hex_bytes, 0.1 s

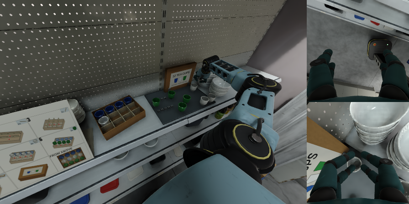R 366 421 710, 15 81 56, 85 18 -49, 12, tips 18 -14 131, 19 14 131, -19 14 131, -19 -14 131. L -521 419 -162, 0 100 0, 74 0 67, 112, tips 19 66 131, 19 -66 131, -19 -66 131, -19 66 131. Base. Head -42 43. Camera 543, 0 69 73, 100 0 0

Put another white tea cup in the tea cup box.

7E88088297F3806808E52800800800800800800800800800800800800800800800800800800000800800800800800800800800800800800800800800800800800
